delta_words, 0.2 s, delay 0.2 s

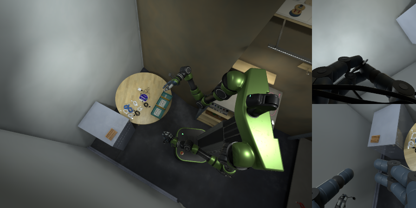R 91 1188 594, -74 55 -39, 9 65 75, 30, tips 0 -24 145, 12 23 146, -12 23 146. L 86 1388 240, -78 3 63, -41 74 -54, 0, tips 0 2 144, 12 -11 148, -12 0 145. Base. Camera 1984, 1 93 36, 100 -1 0

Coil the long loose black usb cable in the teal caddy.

R right 0t500500500i500500500m500500500 L left 5 up 11 near 7 tipnear 13 ccw 13 tipleft 17t500488494i500516493m500509496 B500500500
